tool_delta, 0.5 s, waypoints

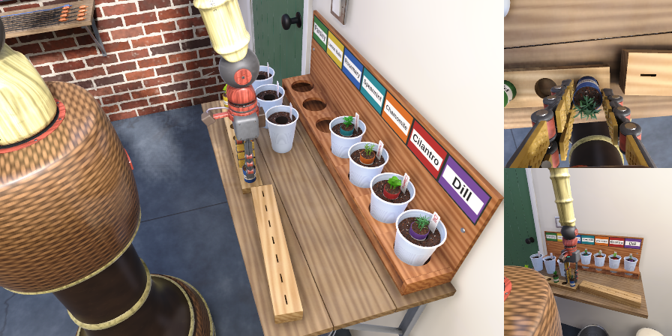R -50 652 671, 0 100 0, 20 0 -98, 32. Base. Camera 722, -4 70 71, 100 6 0

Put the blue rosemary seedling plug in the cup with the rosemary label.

R521477423500500500499 B500500500
